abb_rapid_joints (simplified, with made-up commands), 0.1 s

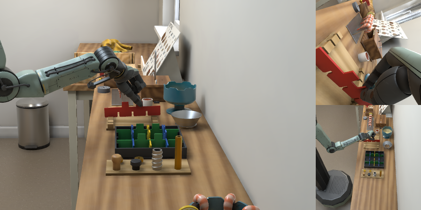R joints -26 8 98 32 -59 -77, 570 347 82, 52 15 -84, -1 99 17, 0, tips 19 46 148, 22 63 150, 8 52 83, -13 49 74. Torso joints 774. Camera 660 -1510 591, -1 96 -27, 100 2 2
MoveAbsJ [-26.1,7.8,97.5,32.0,-59.4,-77.4], v10, fine, tool0;
g_MoveTo 0.0;
Set_thumb [19.4,45.9,148.2];
Set_index [22.5,63.4,150.2];
Set_middle [8.4,52.3,82.9];
Set_ring [-13.5,48.7,74.0];
Set_torso [773.6];

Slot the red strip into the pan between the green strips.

MoveAbsJ [-26.1,8.6,101.4,30.7,-63.4,-74.6], v200, fine, tool0;
g_MoveTo 0.4;
Set_thumb [20.5,57.1,144.6];
Set_index [24.3,51.9,146.2];
Set_middle [8.4,52.2,80.3];
Set_ring [-13.5,49.2,72.0];
